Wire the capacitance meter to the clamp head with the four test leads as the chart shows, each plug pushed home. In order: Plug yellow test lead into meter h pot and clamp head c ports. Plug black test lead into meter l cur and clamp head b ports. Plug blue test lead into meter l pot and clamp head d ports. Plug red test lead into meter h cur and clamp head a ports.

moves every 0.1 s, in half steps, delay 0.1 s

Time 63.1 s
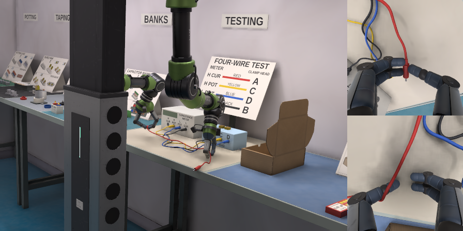C511 R546631695502600507529492595020t500481629i512518631m488518631e512548636 L478620767518598499402518510005t500514626i512492630m488491630e426548702

L524500575503570503500
Rt500499500 L526498574503570503500
L524498572503570503500
L526500574504570502500
L534510577504564502500
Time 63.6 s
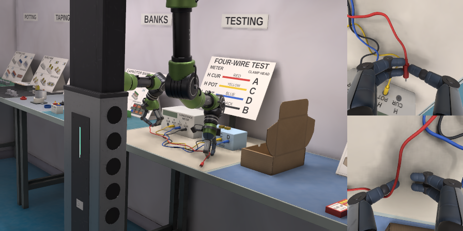C511 R546632695502600507529493595021t500481630i512518631m488518631e512548636 L483621782514599492419516557005t500513626i512492630m488491630e434548711

L544518579504556502500
Rt500501500 L547520568503538500500
L545518554
L532510533t500490495i500509495m500509495
L519504518
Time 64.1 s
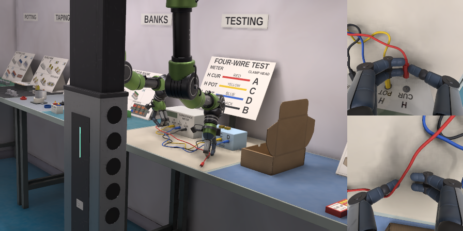C511 R547632696502600507530493595020t500481629i512518631m488518631e512548636 L492624796510599489440515579005t500513626i512492630m488491630e443547722

hold
Rt500499500
hold
hold
Rt500499500
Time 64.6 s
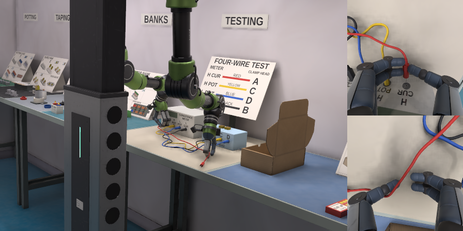C511 R546631695502600507530493595020t500481629i512518631m488518631e512548636 L493625798510599490440514579005t500513627i512491630m488491630e445546724

hold
R497500494500510500500t500499500
R495500488500528500500
R492500483500546500500
R491498478500560500500
